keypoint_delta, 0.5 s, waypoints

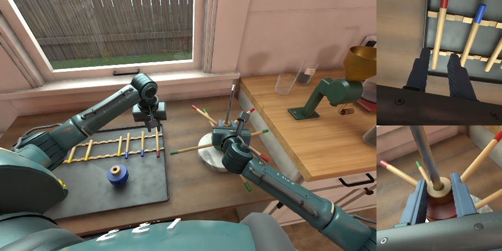R 137 436 445, 7 34 94, 100 1 -7, 30. L -134 491 475, -2 99 13, -100 -1 -9, 25. Base. Head 21 45. Camera 611, 0 71 71, 100 0 0

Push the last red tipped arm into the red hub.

R459500511595502492567502464 L496534500499501499498500506 B500500500 E499500
